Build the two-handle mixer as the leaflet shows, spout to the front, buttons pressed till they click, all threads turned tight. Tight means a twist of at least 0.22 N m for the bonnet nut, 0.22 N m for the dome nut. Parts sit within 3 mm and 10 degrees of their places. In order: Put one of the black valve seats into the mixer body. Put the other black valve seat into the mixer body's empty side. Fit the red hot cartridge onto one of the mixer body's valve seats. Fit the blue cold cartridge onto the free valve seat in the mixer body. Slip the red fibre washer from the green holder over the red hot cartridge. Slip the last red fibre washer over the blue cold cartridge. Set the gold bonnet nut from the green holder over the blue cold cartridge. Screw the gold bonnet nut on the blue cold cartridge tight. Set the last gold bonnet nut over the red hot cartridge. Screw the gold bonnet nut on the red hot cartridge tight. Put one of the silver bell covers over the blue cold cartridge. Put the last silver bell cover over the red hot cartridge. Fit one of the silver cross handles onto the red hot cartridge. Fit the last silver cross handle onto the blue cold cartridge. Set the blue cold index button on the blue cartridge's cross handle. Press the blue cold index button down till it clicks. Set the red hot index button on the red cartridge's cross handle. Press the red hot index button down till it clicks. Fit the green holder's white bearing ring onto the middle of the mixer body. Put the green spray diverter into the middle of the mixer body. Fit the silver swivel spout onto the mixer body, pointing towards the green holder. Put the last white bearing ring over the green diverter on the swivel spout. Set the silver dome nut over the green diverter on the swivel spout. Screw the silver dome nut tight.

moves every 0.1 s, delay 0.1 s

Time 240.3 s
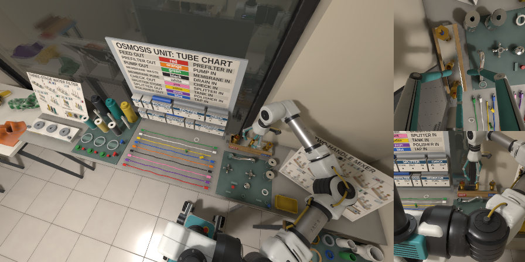C560 R584712351499600504418502443046t500470699i526515699m475515699e624653269

R553508457
R552512458498501499500
R550516459498501499500
R545522463497501499500
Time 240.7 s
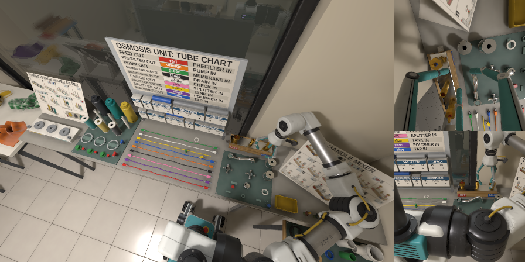C560 R601716337500600502417501445061t500463699i532518699m468519699e632655253

R539527468
R526527478e509508475
R514524487
R504515495
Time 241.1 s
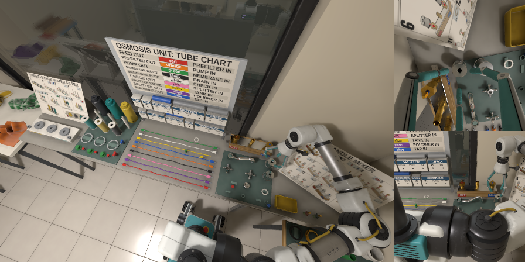C560 R611725329500600500416500445061t500463699i532519699m468519699e636658243

R500507498500501500500
hold
hold
hold
